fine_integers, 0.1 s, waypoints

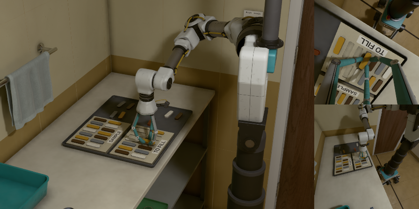R 438 -144 36, 0 0 -100, 13 99 0, 22, tips 0 -19 200, 14 8 199, -14 8 199. Base. Camera -88 1541 1188, 24 -84 -48, -96 -27 -1
43816,-14446,3646,-2100,-31328,13,2159,0,-1919,19957,1403,834,19866,-1368,843,19865,0,0,0

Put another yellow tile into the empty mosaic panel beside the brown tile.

43783,-14468,3233,-2091,-31328,13,657,0,-1081,19717,1191,351,19734,-1225,275,19751,-1,45,1
